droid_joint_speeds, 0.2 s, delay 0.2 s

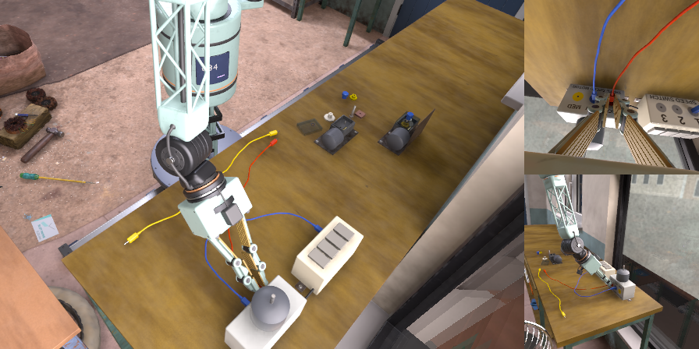R joints 23 54 109 -63 -31 23, 913 -198 66, 61 24 -75, -37 93 0, 11. Torso joints 181. Base. Camera 1215 -422 885, -54 35 -77, 43 90 11

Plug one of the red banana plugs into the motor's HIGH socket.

[0.00, 0.00, 0.00, 0.00, 0.00, 0.00, 1.00, 0.000, 0.000, 0.000, 0.00]
